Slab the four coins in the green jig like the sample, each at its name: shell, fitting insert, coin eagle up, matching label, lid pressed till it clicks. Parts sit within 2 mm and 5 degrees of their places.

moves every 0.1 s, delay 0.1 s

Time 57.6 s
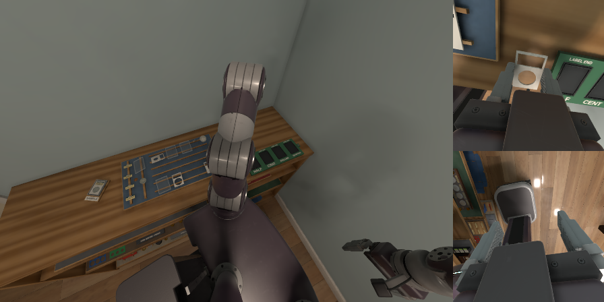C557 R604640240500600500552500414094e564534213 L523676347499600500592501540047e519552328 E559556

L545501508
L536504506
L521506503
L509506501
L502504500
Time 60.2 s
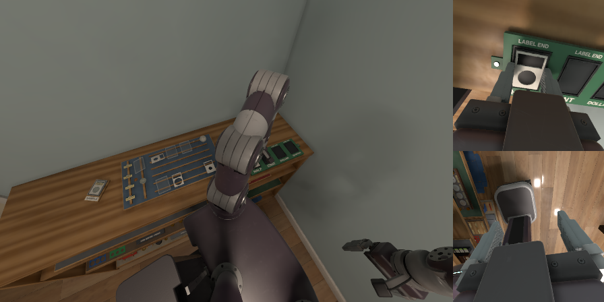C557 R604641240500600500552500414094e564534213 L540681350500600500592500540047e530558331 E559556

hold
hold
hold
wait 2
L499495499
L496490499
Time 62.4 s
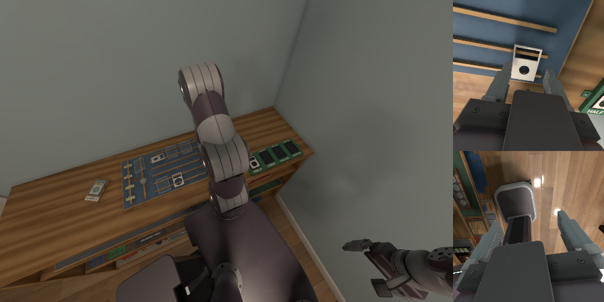C557 R604640240500600500552500414094e565534213 L483675343501600500592499540056e490551325 E559556

hold
hold
L500504499
L500508499
L500509499
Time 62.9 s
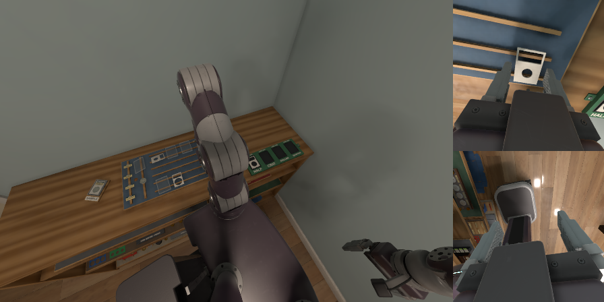C557 R604640240500600500552500414094e564534213 L482677343500600500592500540056e489553327 E559556

L500507499
L500504499
hold
hold
hold
hold
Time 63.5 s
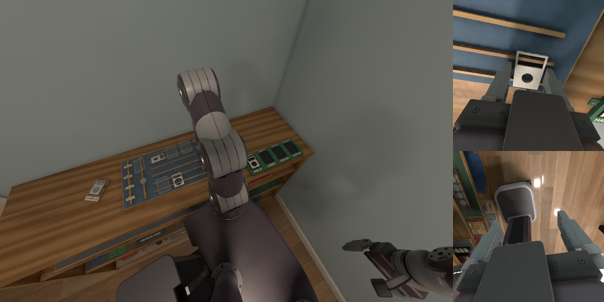C557 R604640240500600500552500414094e564534213 L482680343500600500592500540056e488555329 E559556

L501500499501500500489
hold
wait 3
L500499500
hold
hold
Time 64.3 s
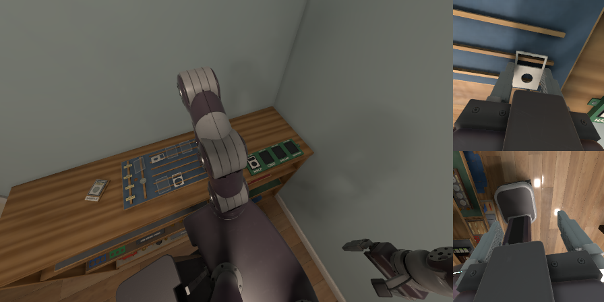C557 R604640240500600500552500414094e564534213 L482680343500600500592500540047e488555328 E559556

hold
L501496499
L504492500
L513489502
L524488504
L537492507
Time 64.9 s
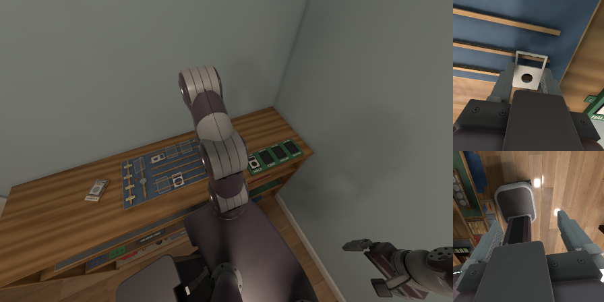C557 R604640240500600500552500414094e565534213 L487676344500600500592500540047e493552327 E559556

L547497509
L552499510
L553499510
L553499510
L554499510
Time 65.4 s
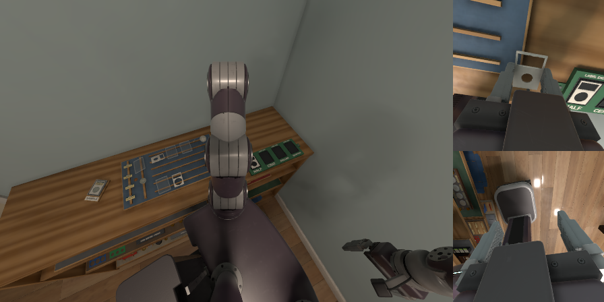C557 R604640240500600500552500414094e564534213 L510676348499600500592501540047e511552329 E559556

L553500510
L554499510
L554499509
L553500509
L552500510
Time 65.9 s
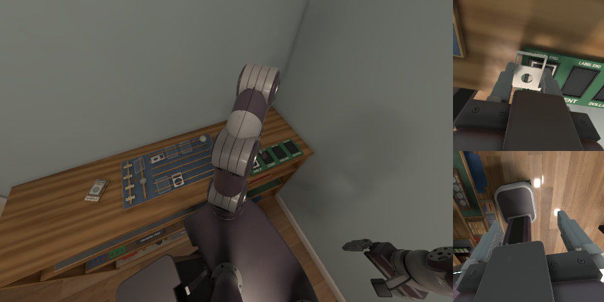C557 R604641240500600500552500414094e564534213 L537676354499600500592501540047e527555329 E559556

L551500510
L544502508
L534505506
L520506503
L508506501
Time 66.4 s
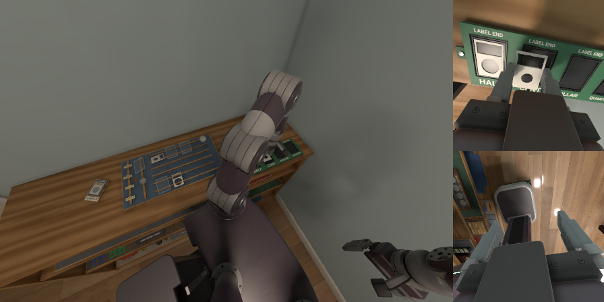C557 R604641240500600500552500414094e564534213 L558677358499600500592501540047e538560331 E559556

L502504500
hold
hold
hold
L499502500500500499500
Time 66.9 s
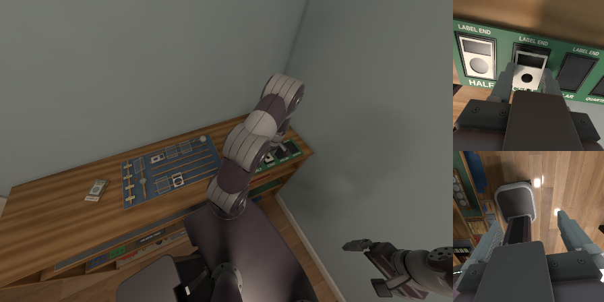C557 R604641240500600500552500414094e564534213 L560679359500600500592500540047e539561331 E559556

L499504500
L499504500
L499503499
L499502499
L499501499
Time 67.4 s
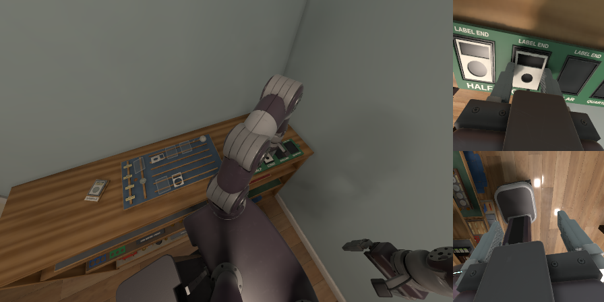C557 R604641240500600500552500414094e564534213 L560681359500600500592499540047e539562332 E559556

hold
L500500499
hold
hold
L499500499500500500509
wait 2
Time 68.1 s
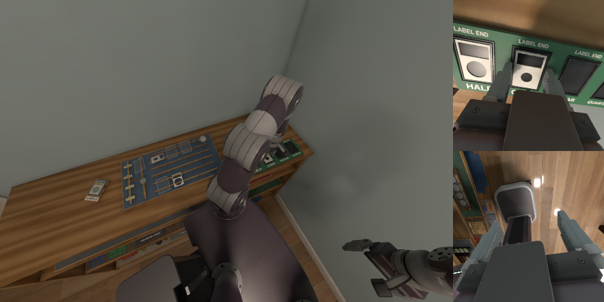C557 R604641240500600500552500414094e564534213 L559682359500600500592500540056e540563332 E559556

hold
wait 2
L499495499
L496490498
L486485495
L475481492
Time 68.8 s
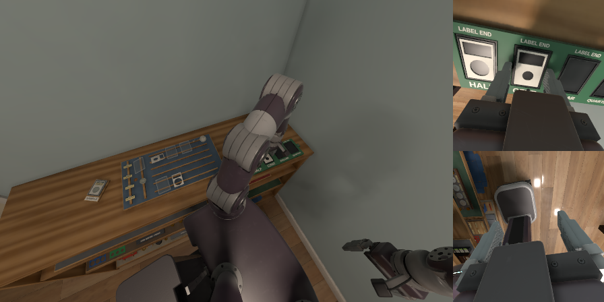C557 R604641240499600500552500414094e564534213 L557678358500600500592500540056e537560331 E559556

L461481488
L451483485
L447486484
L445489483
L444492483
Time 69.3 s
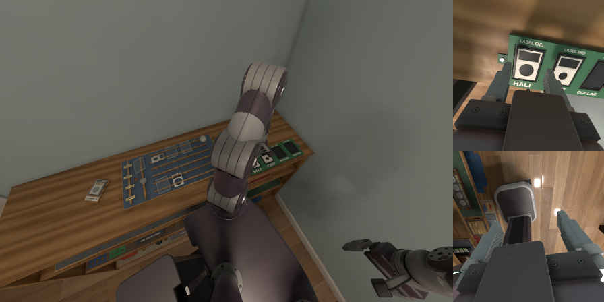C557 R604641240499600500552500414094e564534213 L531670350501600501592499540056e522549325 E559556

L444494483
L444495483
L443496483
L443497482
L443498482
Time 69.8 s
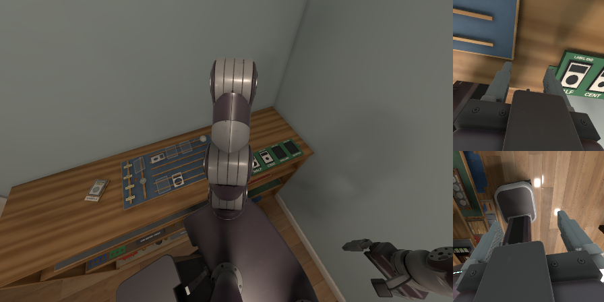C557 R604640240499600500552500414094e564534213 L505668343502600500592498540056e504545319 E559556

L443499482
L443500483
L443501482
L442502482
L443503482
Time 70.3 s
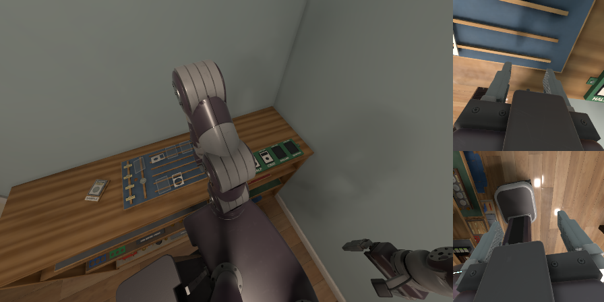C557 R604640240499600500552500414094e564534213 L476668334502600501592498540056e488545314 E559556

L443504482
L444507482
L445509482499500502500
L454511485
L464512489
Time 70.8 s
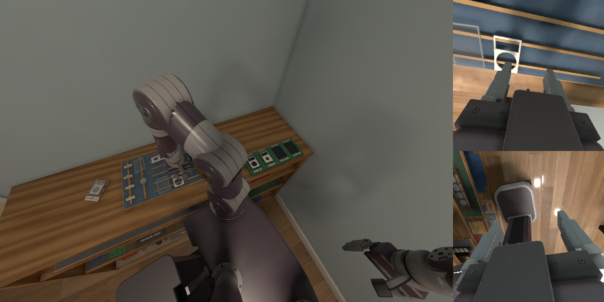C557 R604640240500600500552500414094e565534213 L449673326502600500592498540056e470551310 E559556

L478511493
L490508496
L497504499
hold
hold
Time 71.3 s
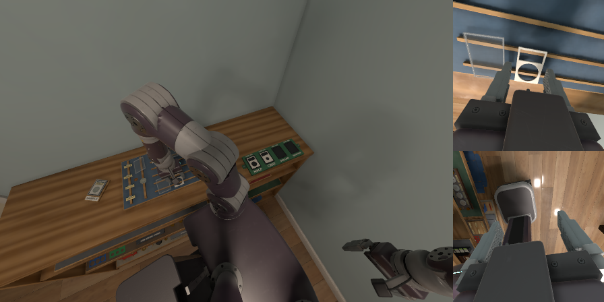C557 R604640240500600500552500414094e565534213 L443676324501600500592499540056e465555311 E559556

hold
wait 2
L502499499
hold
L501499500
hold
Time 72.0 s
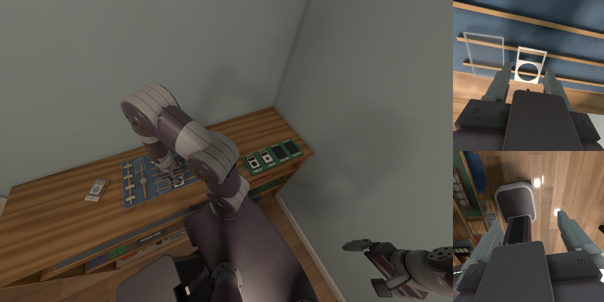C557 R604640240500600500552500414094e565534213 L443676324501600500592500540056e465554311 E559556

hold
L501504500500500501500
L501508501
L501509501
L501506500
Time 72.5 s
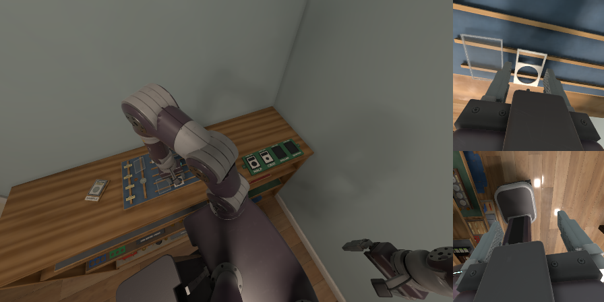C557 R604640240500600500552500414094e565534213 L443679324500600500592500540056e464556312 E559556

L501504499
hold
hold
hold
L501499500500500500489
hold
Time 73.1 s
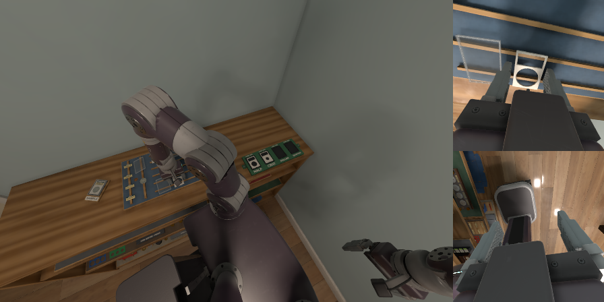C557 R604640240500600500552500414094e565534213 L443680324500600500592500540056e464557312 E559556

hold
hold
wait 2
L502496500
L505492501
L514489504
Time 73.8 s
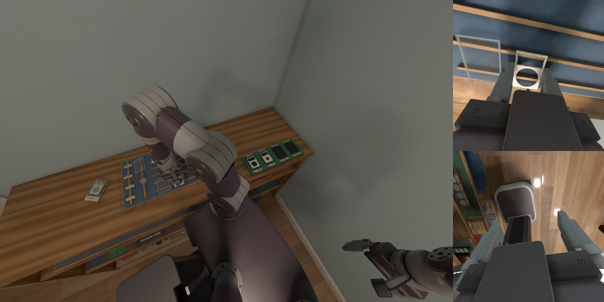C557 R604640240500600500552500414094e565534213 L444679325500600500592500540047e465556312 E559556

L526489507
L539492512
L549496515
R501500500 L554499517
L555500516
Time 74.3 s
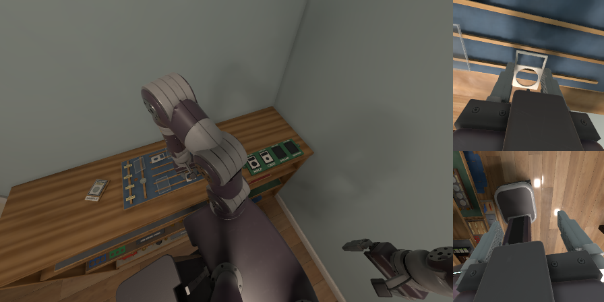C557 R604640240500600500552500414094e564534213 L464676331499600500592501540047e478552317 E559556

L555499516
L555499516
L555500517
L556500516
L556500516
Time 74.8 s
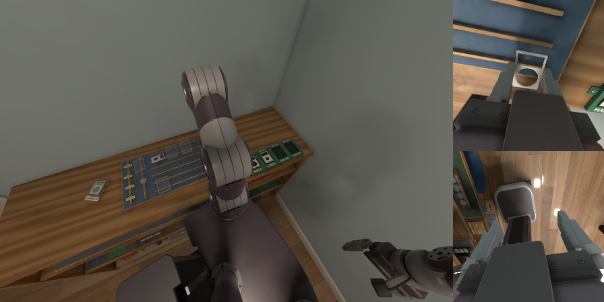C557 R604640240500600500552500414094e564534213 L491676340498600500592502540047e496551324 E559556

L555500516
L555500516
L556500515
L555499516
L555499516
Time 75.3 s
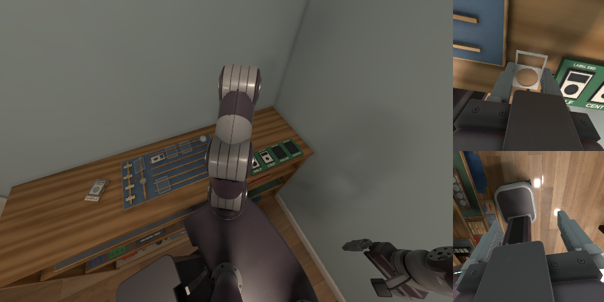C557 R604641240500600500552500414094e564534213 L519676348498600500592502540047e515552327 E559556

L555499516
L555499516
L555499516
L555499516
L554500516
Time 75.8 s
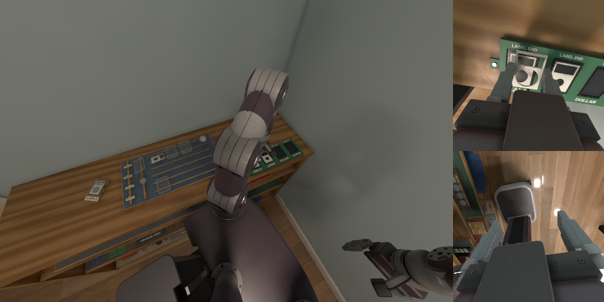C557 R604641240500600500552500414094e564534213 L547676357498600500592502540047e531557329 E559556

L553500516
L553500516
L553500515
L546502513
L535504511
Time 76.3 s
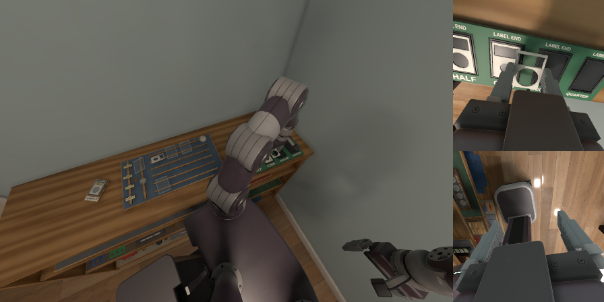C557 R604641240500600500552500414094e564534213 L573676365498600500592502540047e545565332 E559556

L521506506
L510506502
L503504501
L500501500
hold
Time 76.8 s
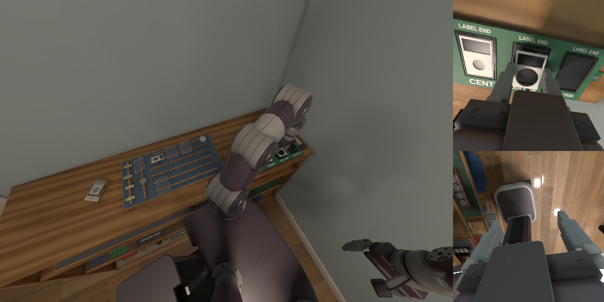C557 R604641240500600500552500414094e564534212 L579679367499600500592501540047e548570333 E559556

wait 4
L498499499
hold
hold
hold
L500502500
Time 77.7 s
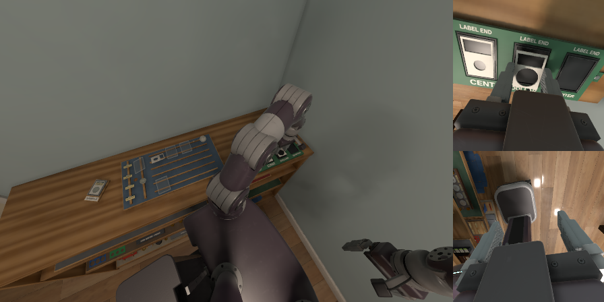C557 R604641240500600500552500414094e564534213 L579679367499600500592501540047e548569333 E559556

L499504500
L499505500
L499503500
L500502499
L500501499
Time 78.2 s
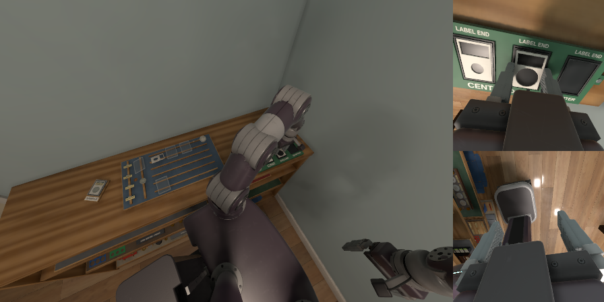C557 R604641240500600500552500414094e564534213 L579681367499600500592501540047e549571334 E559556

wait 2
L499499499
L499498499500500499500
hold
L499499499
L499500499
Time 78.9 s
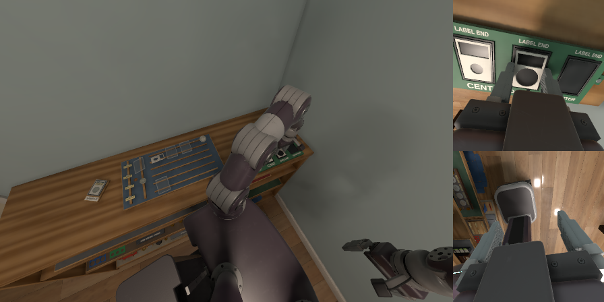C557 R604641240500600500552500414094e564534213 L579681367500600500592500540047e548571334 E559556

hold
hold
hold
L500499499500500500509
hold
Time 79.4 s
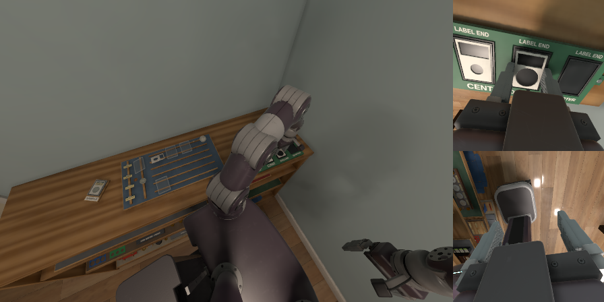C557 R604641240500600500552500414094e564534213 L579681367500600500592500540056e548571334 E559556

hold
hold
hold
L499499499
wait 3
L498496499
L495491499
L486486498499500500500
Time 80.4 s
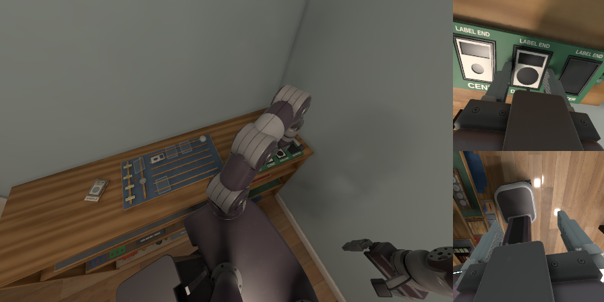C557 R604641240499600500552500414094e564534212 L577679367500600500592500540056e548570334 E559556

L475483498499500500519
L461482497498499499500
L452483497498499499500
L447486497498499499500
L445489497498499500500
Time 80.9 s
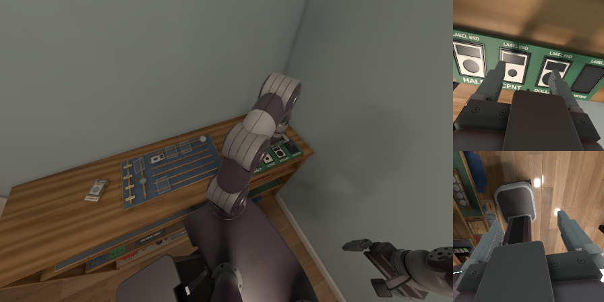C557 R604641240499600500552500414094e564534213 L558672366502600497591499541075e534559332 E559556

L445491496497499500500
L444492496497499500500
L444493496498499500500
L444494496498499500500
L444494496498499500500
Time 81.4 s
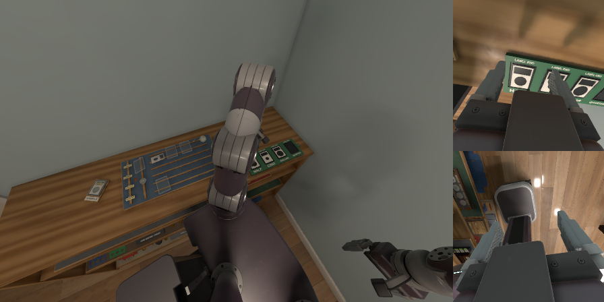C557 R604641240499600500552500414094e564534213 L530668364504600493590499543075e518553331 E559556

L443495497498499500500
L444496497498499501500
L444497496497499501500
L443497496497499500500
L443497496498499500500
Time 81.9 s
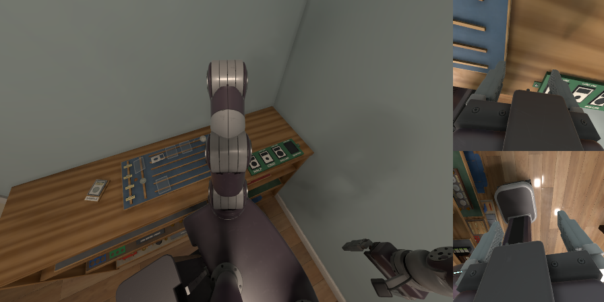C557 R604641240499600500552500414094e564534213 L501666363506599489590500545075e501552331 E559556

L444498496498499501500
L444499497498499501500
L444499497497499501500
L443500496497499500500
L444501496498499500500
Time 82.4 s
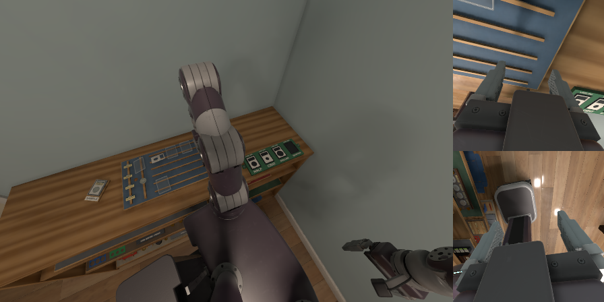C557 R604640240499600500552500414094e564534213 L470666361508598484588500547075e485554332 E559556

L444502496498499501500
L444502497498499501500
L444503496498499501500
L444505496498499500500
L446507496497499500500
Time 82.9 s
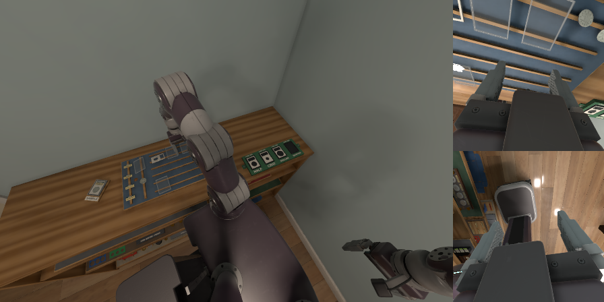C557 R604640240500600500552500414094e565534213 L441668359510598480588501548075e469562333 E559556

L454509497
L464510498
L479509499499500501500
L490507499
L497504499
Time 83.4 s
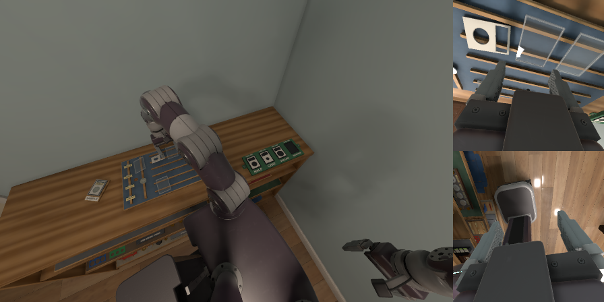C557 R604640240500600500552500414094e565534213 L428673359511597478587502549075e459572334 E559556

hold
hold
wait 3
L502499500
hold
hold
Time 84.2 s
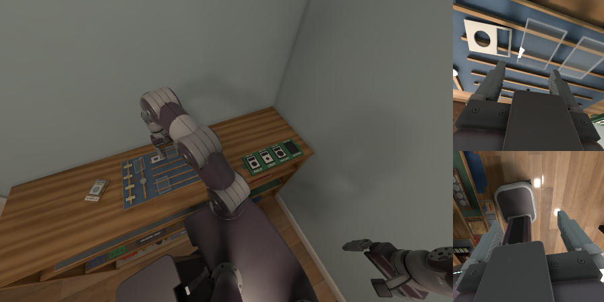C557 R604640240500600500552500414094e565534213 L428673359510597478587502549075e459572334 E559556

hold
B496502500
B485507500
B471514500
B462519499
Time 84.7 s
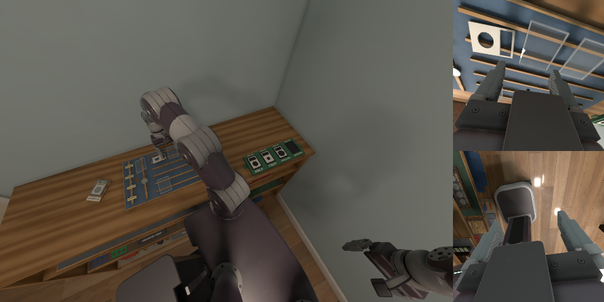C557 R603641240499600500552500415094e561534212 L427673359509597478587503549075e456572334 E559556

B463520499
B470516500
B485507500
hold
hold
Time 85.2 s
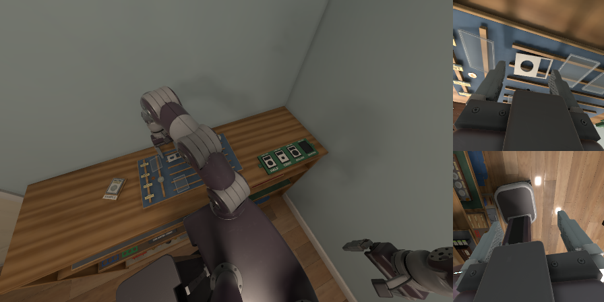C557 R606640240500600500552500414094e568534213 L430673359510597478587502549075e462571334 E559556

hold
hold
hold
hold
hold
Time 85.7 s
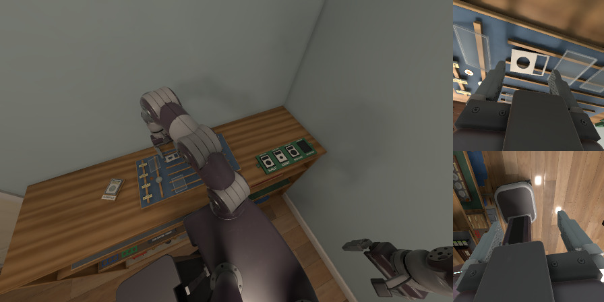C557 R604640240500600500552500415094e565534213 L429673359510597478587502549075e460572334 E559556

L503498499
hold
hold
hold
hold
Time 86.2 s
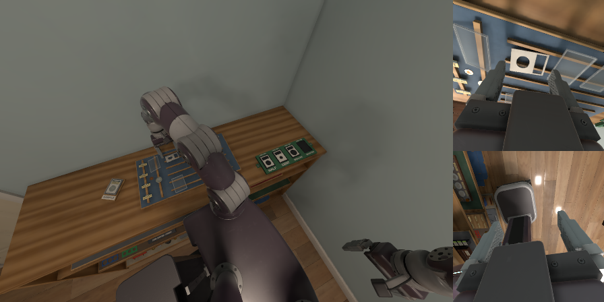C557 R604640240500600500552500414094e565534213 L428673359510597478587502549075e459572334 E559556

hold
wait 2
L500505500499500500500
Re500501500 L499511502499500499500e493508508
L499515502499500499500
L500515500
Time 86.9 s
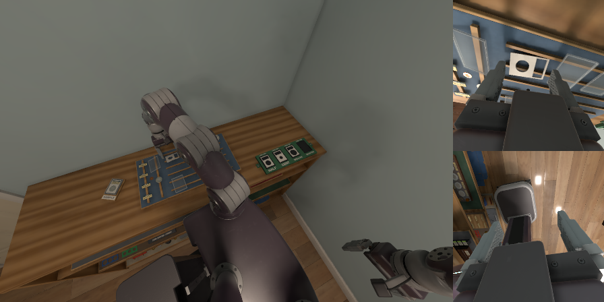C557 R604641240500600500552500414094e565534213 L428678359511597477587502549075e457575336 E559556

L501510499
L501505499
hold
L500501500
L500500500
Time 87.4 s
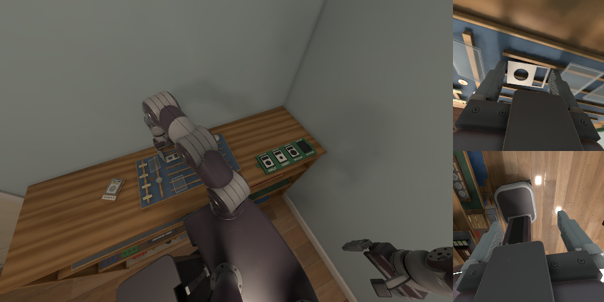C557 R604641240500600500552500414094e565534213 L428681359511597477587502549075e456578337 E559556

hold
hold
hold
L501499499501500502500
L501500499
L501500500501500502500
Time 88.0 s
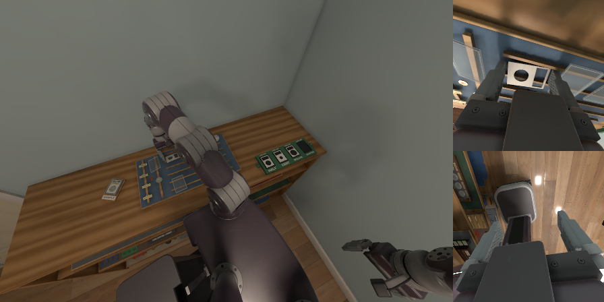C557 R604641240500600500552500414094e565534213 L428681359509597478587503549075e457577337 E559556

hold
L501499499
hold
L501499499500500500492
hold
